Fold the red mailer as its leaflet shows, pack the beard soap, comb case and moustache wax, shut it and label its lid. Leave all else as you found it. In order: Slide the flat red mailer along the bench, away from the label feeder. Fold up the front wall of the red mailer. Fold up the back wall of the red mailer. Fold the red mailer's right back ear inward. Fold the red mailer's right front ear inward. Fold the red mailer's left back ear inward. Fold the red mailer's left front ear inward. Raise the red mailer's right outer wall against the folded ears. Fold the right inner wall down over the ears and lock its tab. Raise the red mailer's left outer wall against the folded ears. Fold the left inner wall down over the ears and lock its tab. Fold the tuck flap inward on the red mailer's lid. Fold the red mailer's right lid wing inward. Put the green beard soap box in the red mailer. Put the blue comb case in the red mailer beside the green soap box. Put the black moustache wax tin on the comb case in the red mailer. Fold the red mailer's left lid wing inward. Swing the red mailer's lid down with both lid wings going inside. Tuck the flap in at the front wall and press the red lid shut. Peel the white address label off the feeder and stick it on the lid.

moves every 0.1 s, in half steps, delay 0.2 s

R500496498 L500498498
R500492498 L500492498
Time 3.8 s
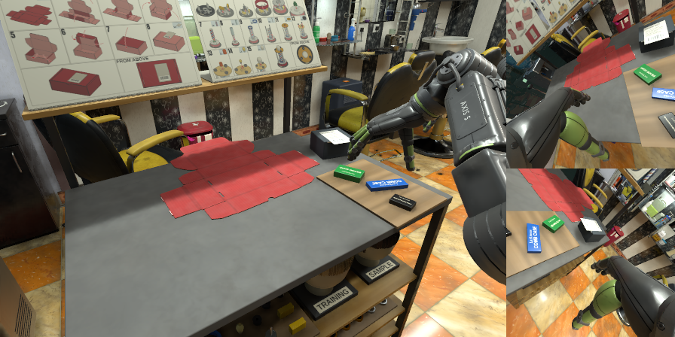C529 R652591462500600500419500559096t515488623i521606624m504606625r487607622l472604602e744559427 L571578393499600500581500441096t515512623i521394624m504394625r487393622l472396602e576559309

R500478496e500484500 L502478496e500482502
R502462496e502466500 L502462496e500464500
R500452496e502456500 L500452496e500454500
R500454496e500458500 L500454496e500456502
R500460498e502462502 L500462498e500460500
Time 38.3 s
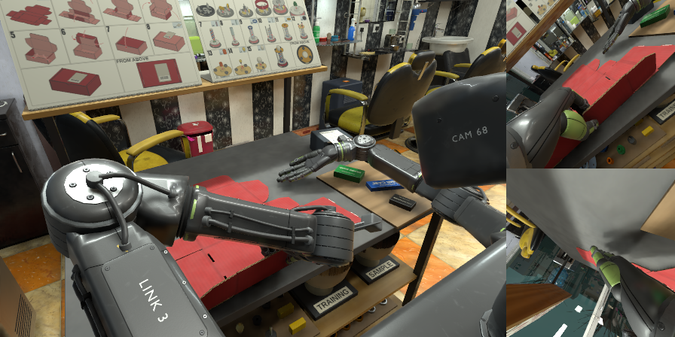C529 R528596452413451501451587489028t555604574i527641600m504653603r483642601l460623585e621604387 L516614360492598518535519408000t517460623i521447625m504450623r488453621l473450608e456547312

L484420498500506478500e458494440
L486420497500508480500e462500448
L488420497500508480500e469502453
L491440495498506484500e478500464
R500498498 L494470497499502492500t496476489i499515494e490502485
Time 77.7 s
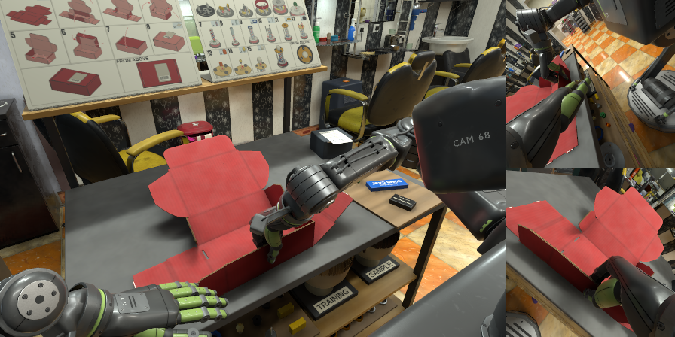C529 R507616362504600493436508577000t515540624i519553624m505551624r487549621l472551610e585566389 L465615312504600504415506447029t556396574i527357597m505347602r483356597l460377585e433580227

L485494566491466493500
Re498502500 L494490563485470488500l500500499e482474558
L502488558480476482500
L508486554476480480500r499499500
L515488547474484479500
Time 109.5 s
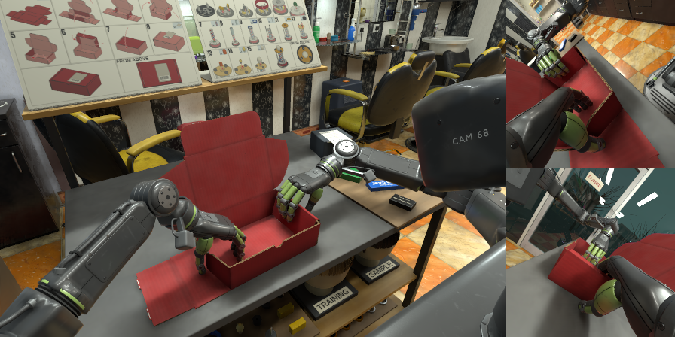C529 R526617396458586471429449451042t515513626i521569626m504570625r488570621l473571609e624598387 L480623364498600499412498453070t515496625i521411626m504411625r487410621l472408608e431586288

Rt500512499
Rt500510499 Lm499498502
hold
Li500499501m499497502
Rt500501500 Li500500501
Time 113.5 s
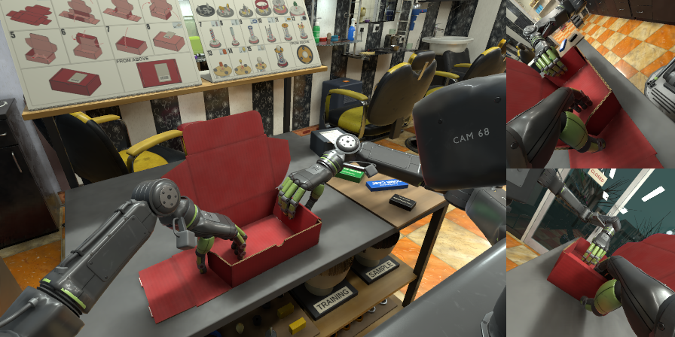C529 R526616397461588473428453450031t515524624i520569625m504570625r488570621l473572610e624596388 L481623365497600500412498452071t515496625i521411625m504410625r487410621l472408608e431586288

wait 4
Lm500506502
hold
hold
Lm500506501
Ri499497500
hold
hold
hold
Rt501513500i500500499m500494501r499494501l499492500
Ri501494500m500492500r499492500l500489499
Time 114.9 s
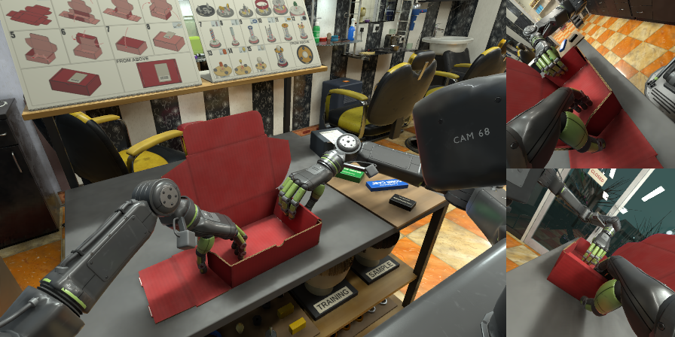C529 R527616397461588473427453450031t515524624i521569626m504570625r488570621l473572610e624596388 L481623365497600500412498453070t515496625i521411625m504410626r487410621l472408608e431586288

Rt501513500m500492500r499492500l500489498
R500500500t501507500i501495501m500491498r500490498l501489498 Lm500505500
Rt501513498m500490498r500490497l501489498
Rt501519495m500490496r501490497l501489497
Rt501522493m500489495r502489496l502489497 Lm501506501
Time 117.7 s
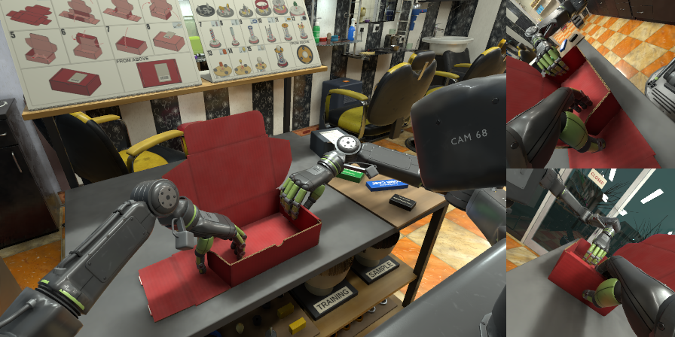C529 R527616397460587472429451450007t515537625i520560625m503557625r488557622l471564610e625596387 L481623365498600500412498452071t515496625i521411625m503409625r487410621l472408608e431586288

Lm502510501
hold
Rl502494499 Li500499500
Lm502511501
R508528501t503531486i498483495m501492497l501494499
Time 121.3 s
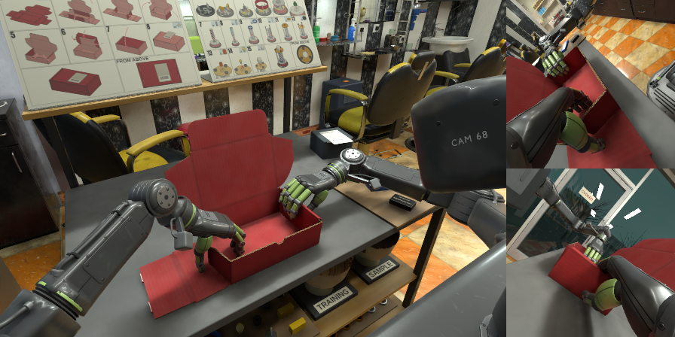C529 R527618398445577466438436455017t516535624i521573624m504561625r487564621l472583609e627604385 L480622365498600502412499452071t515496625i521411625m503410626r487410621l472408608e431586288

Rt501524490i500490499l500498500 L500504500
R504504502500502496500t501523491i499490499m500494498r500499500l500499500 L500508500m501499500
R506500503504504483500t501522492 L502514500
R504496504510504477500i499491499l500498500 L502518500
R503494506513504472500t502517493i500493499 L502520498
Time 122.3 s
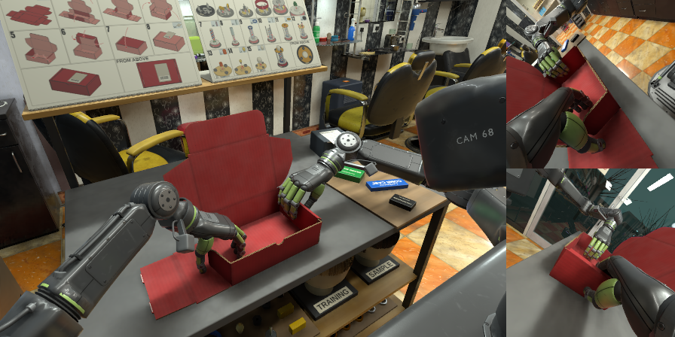C529 R528617399469593479422462450008t517543622i521567624m504563626r488565622l472580609e623594388 L481623366498600503412500452070t515497624i521412625m504411625r487410621l472408608e431587287

Rt498499501l500498500
Rt498498501m500494498 Lt499498500i500498500
Rt500507498i500496499m500491496r500497499l500498500
Rt502520491i500490498l500497500
Rt503524488i500488497m500490496r500496499
Ri500491497m501488495l500497500 Li501498500
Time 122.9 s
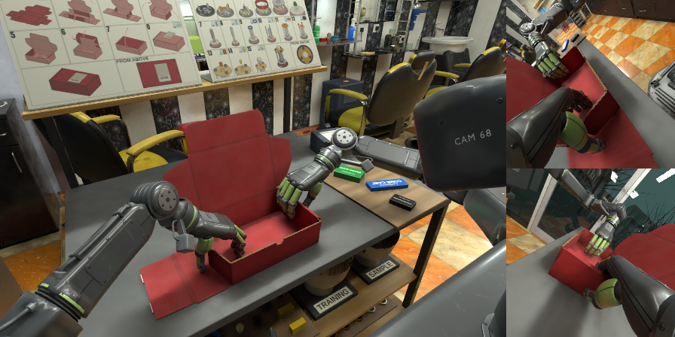C529 R527617400472594481421466450009t516541623i521568625m504562626r488564622l472577609e622592389 L481623366498600503412500452070t515496624i521411625m504411625r487410621l472408608e431587287

Rr500495499 Lt499498500m501499501
Rl500497500
Rt502521490m500487495
Rr501494498 Lt499497500
Rl500498500 Li500498501
hold
Lt498497501
R496500502505498491500
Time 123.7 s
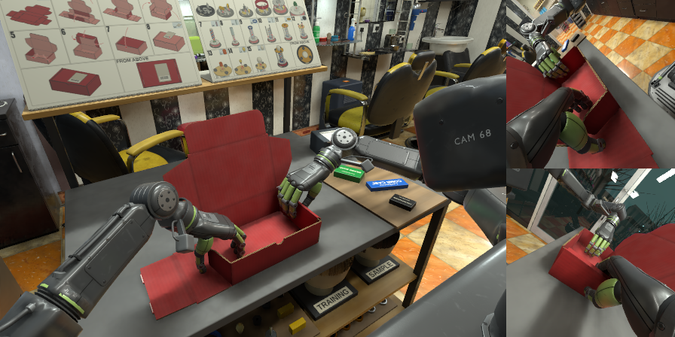C529 R527617400472594481421466449004t516544622i521564624m504562626r488563622l472571609e622592389 L481623366498600503413500451070t516496624i521411625m504410625r487410621l472408608e431587287

R494504501514494480500 Li501497500
R492508499517492472500i499492498r500495498l500498500 Li501495499
R492512499519492470500 Lt500495500i500497500m500501500
R494514499514496478500r500497499 Lt500490500i500501500m500503500
R496516500 Lt501484500i500507501m500504500
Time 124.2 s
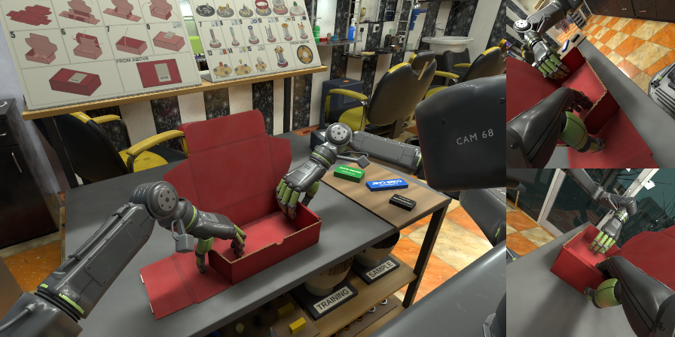C529 R527617400481597487420477445004t516544622i521563623m504561626r488562621l472570609e618588390 L481623366498600503413500451070t515496625i521411626m504410626r487410621l472408608e431587287

Rt502522489r500499500l500499500 Li500507500
Lt501486500i500506500
Lr500505500l500502501
L498496498t501478498i500512500m500506500r500506500l500506501
L498458498t502468494i500518499m500509499
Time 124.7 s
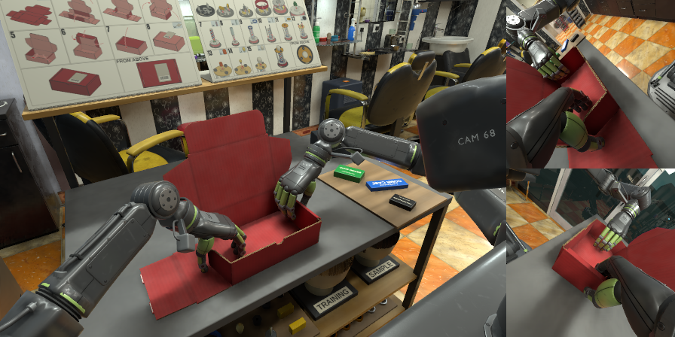C529 R527618400492600495420490441003t516543622i520563623m504561625r488561621l473568609e615586391 L481623365498600502412499452066t515492625i521409626m504413625r487410621l472408608e431587288

L500420502t502472493i500519498m500512498r500507500l500508500
Rt502523488m501490496l500499500e498506500 L502406500t502478493i500517497m500514498r500511500l500511500e503454514
L514420503500490498500t501486495i500514497m500513498r500513500l500512500e505454512
R498514500 L529436511502476498500t500490497i500511498m500511499r500512500l500511500
L542460516504468496500t500494498i500508498m500509499r500509500l500509500
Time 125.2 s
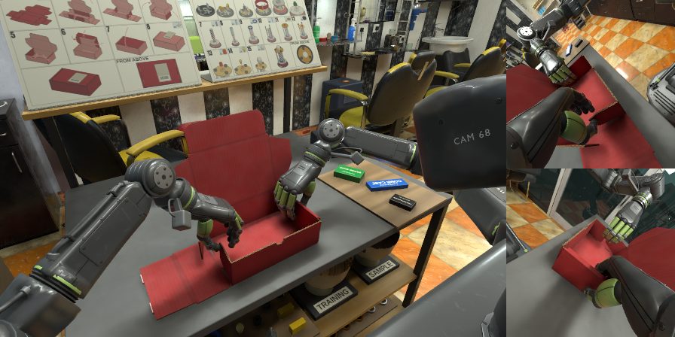C529 R527618400492600495420490441003t517544622i520563624m504561625r488561621l473567609e615586391 L481610365498600501412499452014t517458618i521431624m504426624r487421621l472419609e432581289

L548480515506464495500t497517508i500496503m500500502l500504500
L533494509504474496500t498516508i500496503m500500503r500505500l500505500
Li500497503m500500503r500505500l500506500
L498500500t500502502i500502501m500503501r500505500
Lt500497501i500505500m500505500r500505500l500506500
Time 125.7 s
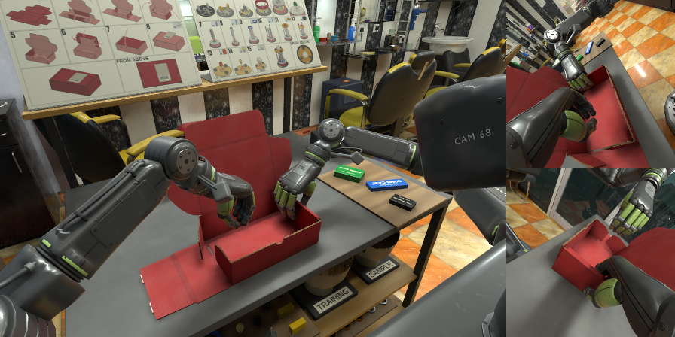C529 R527618400492600495420490441003t517544622i520563624m504561625r488561621l473567609e615586391 L491600369500600504428503431010t515461622i521437625m504435624r487434622l472432610e433574292

R498498500500500500500 Li500506500m500506500r500505500l500506500
Lt500496500i500506500m500505500r500505500l500506500
Rt502522489i500491497m500489496r500498499l500499500 L500498498t500495500i500506500m500506500r500505500l501507500
Lt500495500i500506500m500506500r500505500
Li500506500m500506500r500505500
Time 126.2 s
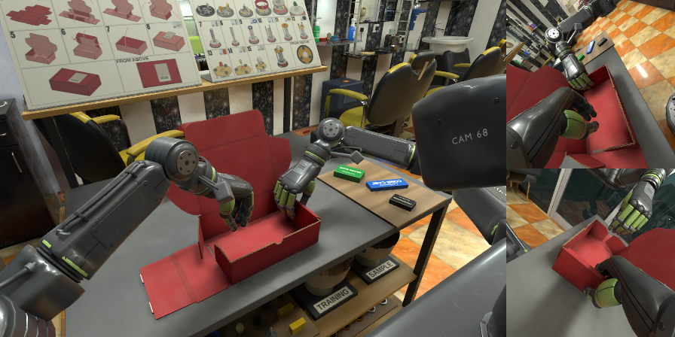C529 R527617400492600494420490441003t517544622i520563624m504561625r488561621l473567609e615586391 L490600369501600504428503431005t515462625i521442626m504442626r487442622l472442610e433574291

L506498497500494500500t500491497i500506498m500503499
L520494502504476498500t502479491i499512495m501505497
L537492504506458495500t503473487i499515493m501506496
L543490504505450493500t503479491i499513495m500505498
L545490505507448493500t502490496i499508497m500502499
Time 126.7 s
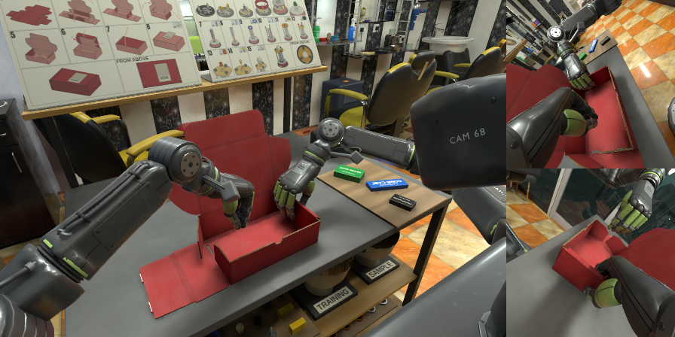C529 R526617400492600494420490441003t517544622i521563624m504561625r487561621l473566609e615586391 L492600370501600505434505425000t515456624i521447626m504449625r487449622l473447610e433573291

L547492507508448495500t500500499i499503499m499500500
L551494509508448495500t500500499i499503499
L556494514508448495500i500503499
L562496518508448497500
R502500498 L567500521508448499500m501500500
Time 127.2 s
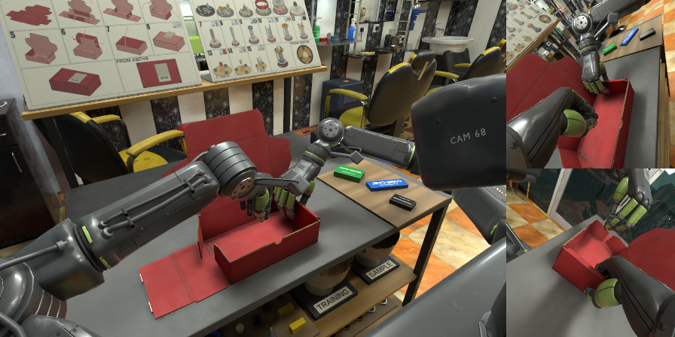C529 R527617400492600494420490441003t517544622i521563624m504561625r487561621l473566609e615586391 L505598372501599513476513404000t514456623i522447626m504449625r487449622l473447610e437566298

L569500525508448501500e593458583
L571500525510448501500
L569502523510448501500
L563516522508452501500
L552526519506462501500
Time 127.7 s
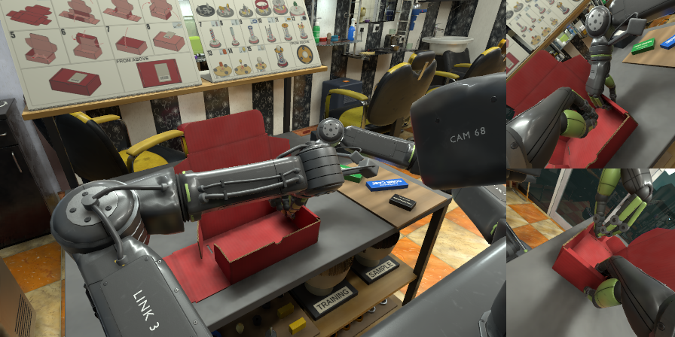C529 R527617400492600494420490441003t517544622i521563624m504561625r487561621l473566609e615586391 L523598380494598520524521405000t514456623i522447626m504449625r487449622l473447610e459556319

L531518509504478502500
hold
hold
hold
hold
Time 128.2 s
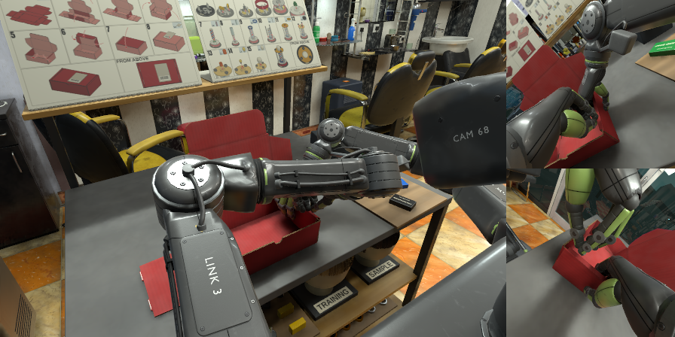C529 R527617400492599494420490441003t517544622i521563624m504561625r487561621l473566609e615586391 L534602384486597522549526417000t514456623i522447626m504449625r487449622l473447610e479555330

hold
hold
L498498496
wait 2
L498500498
R500504498 L498512496
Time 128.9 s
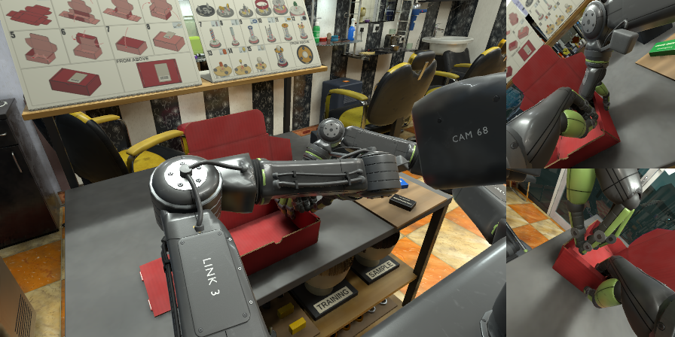C529 R527617400492600494420490441003t517544622i521563624m504561625r487561620l473566609e615586391 L533601384486597522549526417000t514456623i522447626m504449625r487449622l473447610e478555330

R500508498 L496522496500502498500
R500510496 L498522496
R498514496 L498518498
L498524498t502486496i499508497m500503499
L500530498t503475489i498514494m500506497
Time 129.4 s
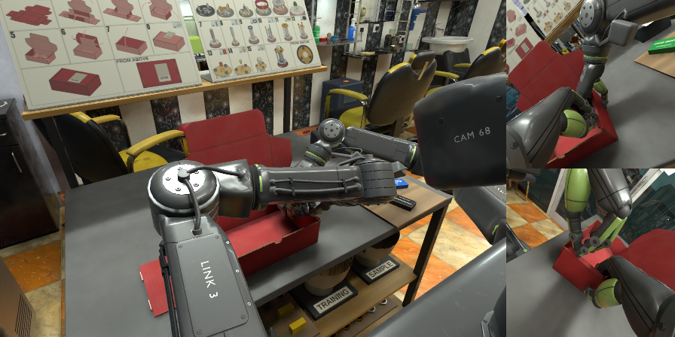C529 R527618400491599495420490441003t517544622i521563624m504561625r487561620l473566609e615586391 L533604384487597523548526416000t514456623i522447626m504449625r487449622l473447610e477557330

R498512498 L500536498t505470486i498517492m500508496
L500542498e502512504
L498542498
Rt502521490i500490497m501488495r501498500l500499500 Lt506477488m502507496
R498512498 Lt507479489i502518493
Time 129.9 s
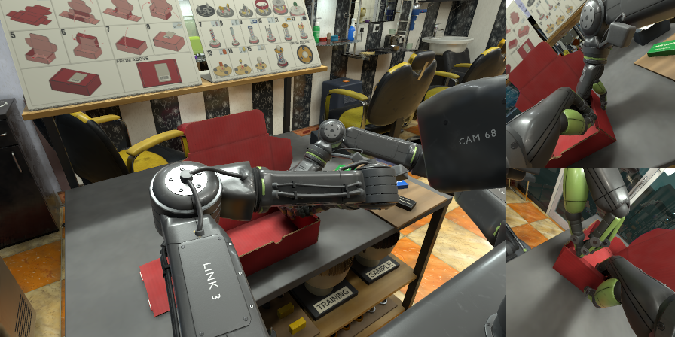C529 R527618400491599495420490441003t516544622i520564624m504561626r487561621l473566609e615587391 L534605384488596526548529417000t511451622i518446626m503448625r487449622l473447610e478558331

Lt507478489
Rt502516493i500492498m500490497 Lt507476487i502519492m501510495
R498506498t500505498i500497499m500497499r500499500
R498502498t500499500i500501500m500501500r500501500l500501500 Lt506477488i501518492m500509495
Rl500499500 Lt505479489m500508496
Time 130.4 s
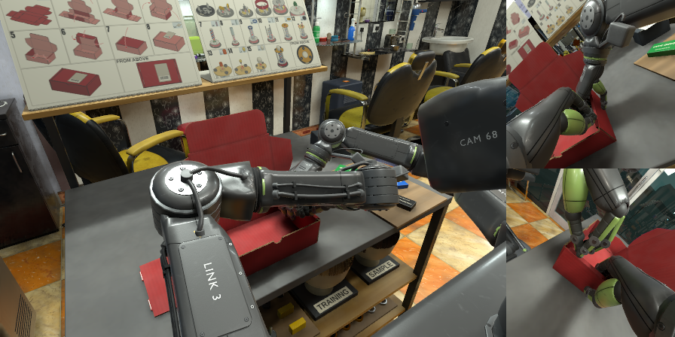C529 R527618400491599495420490441004t516544622i521563624m504561626r488561621l473565609e615587391 L533605384487596526548529417000t513451622i520446626m504447626r487449622l473447610e477557331

Lm501508496
Rr500499500 Lt504483490i495515493
Rt500503499i500497500l500499500 Lt503486491
Ri500494500
Rt500504499i500493500 Lt502488493
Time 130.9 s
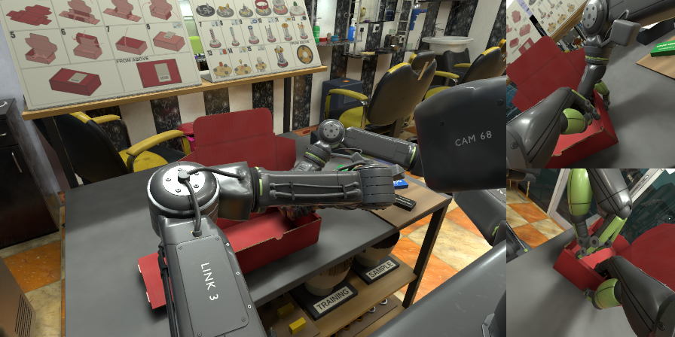C529 R527618400492600495420491441008t516541623i521564624m504562626r488562621l473564609e615587391 L532605385488596526549529418000t516441618i527451625m504451624r487449622l473447610e477558330

Rt500505498i500494499 Lt501496498i493508496m500503499
Ri500494499 Lt500503502i493504498m500501500
Rt500506498i500493498 L501540494t499511506i495500499m500498501
Rt500507498i500492498 Lt500513506i499500499m500497501
Ri500491497 Lt500513506
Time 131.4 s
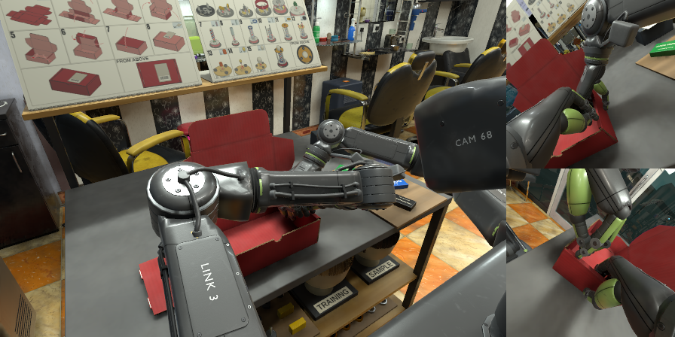C529 R527618400492600495420490441006t516541623i521562625m504562626r488561621l473564609e615587391 L533605384488596526549529418000t515440618i523450624m504452624r487449622l473447610e477558330

Ri499490497 Lt499513505i501501501m500498501
Rt501508497i499490496 Lt499513504m499498501
Ri499489496 L500534496t498514504i502501501m499497501
Rt501509497i500488496 L498516496t497523505i501492503m499488503r500491501l498492501
Rt501510496i500488496 L492492497492504503500t497534506i501476503m497474504r500479501l498482502
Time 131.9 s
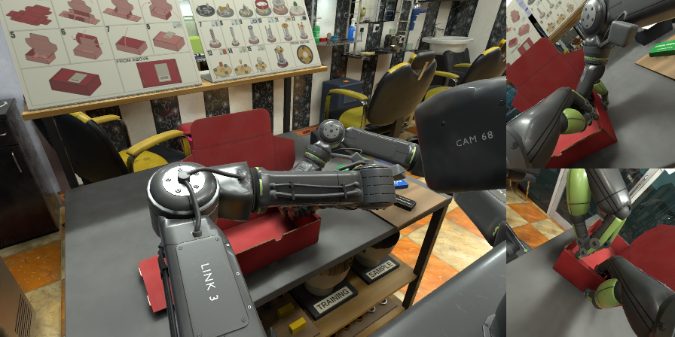C529 R527618400492600495420490441006t516541623i520561625m504562626r488561621l473564609e615587391 L533605384488596526549528417000t514442618i524450625m504452624r487449622l473447610e477558330

Ri500487495 L479466492494514503500t496545505i501469502m499468503r500474501l499472500
Rt501510496 L462446486496526500500t499537503i501475500m500474500r501476499l501477499
Rt501510496i499486494 L447460475496538498500t501521500i500485499m502487499l502486498
Rt501511496i499485494 L435480471498546498500i498494498r500493499l501493499e390508431
Ri499485494 L430492469498550500500i497497499m501498500e389518419
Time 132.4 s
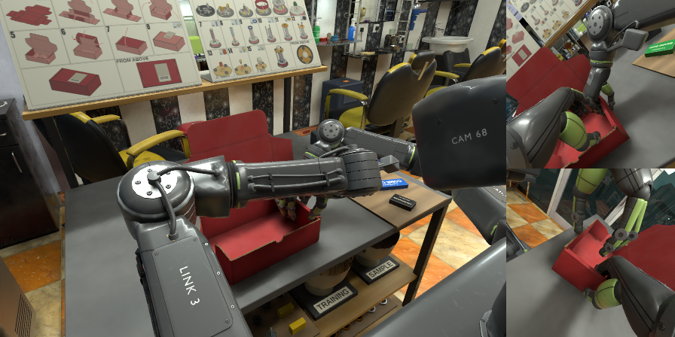C529 R527618400492599494420490441005t516541623i521561625m504562626r488561621l473564609e615587391 L529599383490597523540525412045t511482624i525422628m502422626r487423623l471421611e470555326

Rt501512495i500484494 L433496471498550500500t501501500
Rt501513495i500484493 L435496471496550498500
L433496473498548498500t501499500
Rt501514495i499483493 L429496473500548498500i499500499
Rt501514494 L425498474502550498500t502499501
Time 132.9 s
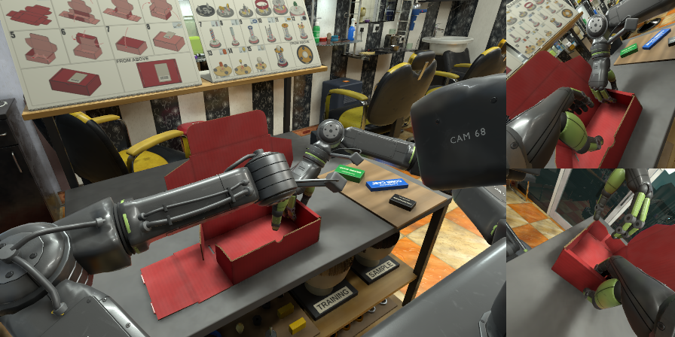C529 R527618400492600495420490441005t516541623i521560624m504562626r488561621l473564609e615586391 L511597375501598522496522402059t513491624i523417626m503416626r487416622l472414610e442561304

Rt501515494i498482492 L419498476506550497500i499500499e456538404
L417500476510548495500i499500500
Rt501516493i499481492 L417500476510548495500
Rt503516493 L413502479510548495500
Ri501480491 L413502479510548495500
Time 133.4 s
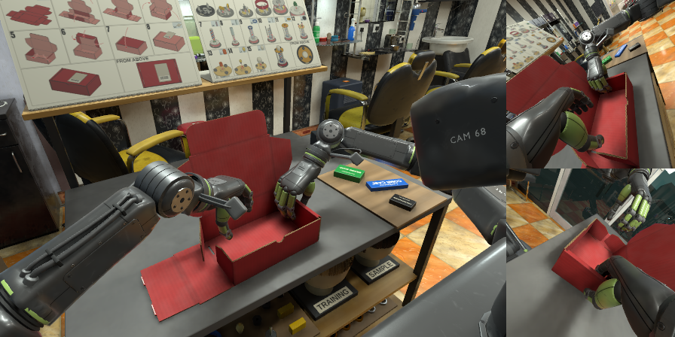C529 R527618400492600494420490441005t515541623i519560624m504562626r488561621l473564609e615586391 L488597367515596522451527417058t515490625i521417625m504416626r487416622l472414610e428572278

Rt503517493 L413506477509548493500
Ri500479491 L411514471509544493500m500500499
L417520472509536493500
Rt504518492i502479490 L452514483506520497500
Rt505519492i503478490 L487504493500508500500
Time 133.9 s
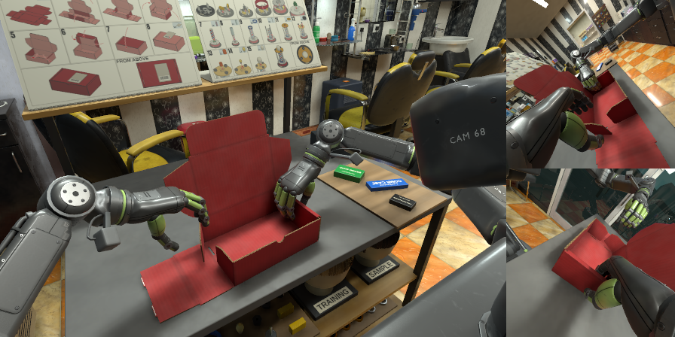C529 R526618400492600494420490441005t515541623i518560624m504562626r488561621l473564609e615586391 L467599361529593521426536443058t515490625i521417625m504416626r487416622l472414610e427584269

hold
Rt505520491 L504498500
Rt507520491i504478490 Le500494498
Rt504504499i506494498m500494499r499496500l500496500 L500508500498500504500
R500498498504494496500t502497501i505502501 L492540497491498515500
